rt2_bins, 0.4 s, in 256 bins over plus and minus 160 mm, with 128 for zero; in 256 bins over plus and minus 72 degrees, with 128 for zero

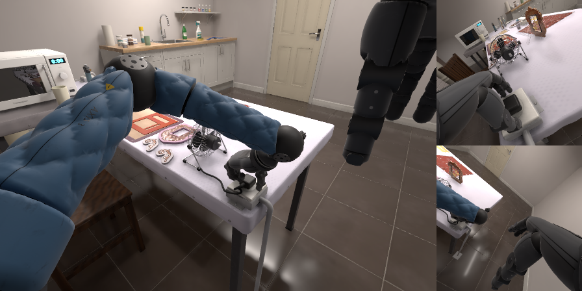R 426 70 1132, 0 0 -100, 100 0 0, 96, tips 17 -13 122, 29 106 124, 6 107 125, -18 107 121. L 609 307 819, 18 3 -98, -1 -100 -3, 61, tips 17 -8 123, 27 -85 125, 6 -85 125, -13 -41 66. Camera 199 60 1214, 65 56 -51, 65 -76 0

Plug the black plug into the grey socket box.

0 128 128 128 128 128 128 0 128 128 128 128 128 128 128 128 128 128 128 128 128 128 139 129 129 126 94 128 128 128 128 128 128 128 128 128 128 128 128
